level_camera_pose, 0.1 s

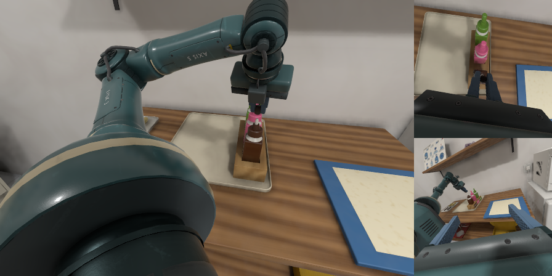R 404 139 -188, -12 7 99, 99 7 12, 110. L 126 189 418, 20 84 51, 93 -1 -36, 14. Base. Head 61 34. Camera 404, 0 56 83, 100 0 0
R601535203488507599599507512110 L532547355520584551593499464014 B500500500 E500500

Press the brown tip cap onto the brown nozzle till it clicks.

L533550357520583551593500464000
